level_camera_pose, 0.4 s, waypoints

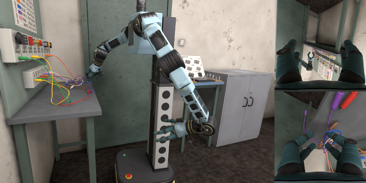R -334 191 1158, -43 83 36, -65 -1 -76, 30, tips 18 -22 131, 19 24 131, -19 20 131, -19 -20 131. L 140 378 732, -76 39 52, -52 12 -85, 112, tips 19 66 131, 19 -66 131, -19 -66 131, -19 66 131. Base. Camera 1101, 1 24 97, 100 -2 0
R416548539457583536435499424030t500500500i500500500m500500500r500500500 L535594433424539552448512415112t500500500i500500500m500500500r500500500 B500500500

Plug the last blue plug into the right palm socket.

Rm500501500
